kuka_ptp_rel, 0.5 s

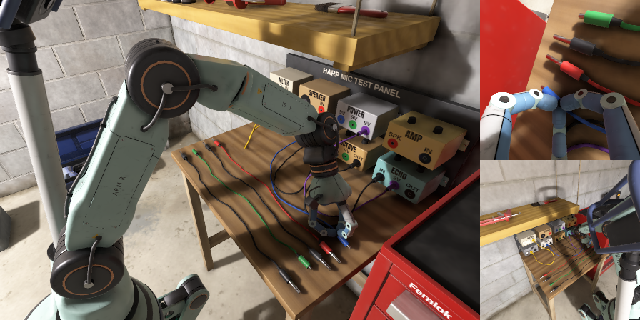R joints 10 15 98 -34 59 -71, 473 -207 13, -9 -51 -86, 14 84 -52, 6, tips 0 -13 130, 9 4 132, -9 4 132. Torso joints 8. Base. Camera 96 -428 535, 40 70 -60, 84 -53 -6

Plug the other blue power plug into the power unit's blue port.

PTP_REL {A1 0.36, A2 -12.53, A3 9.88, A4 -2.08, A5 -0.92, A6 -7.73}
GRIP(0.0)
SET_thumb({thumb_x 0.0, thumb_y 1.4, thumb_z -0.5})
SET_index({index_x -1.5, index_y -0.9, index_z -0.4})
SET_middle({middle_x 1.9, middle_y -1.5, middle_z -1.1})
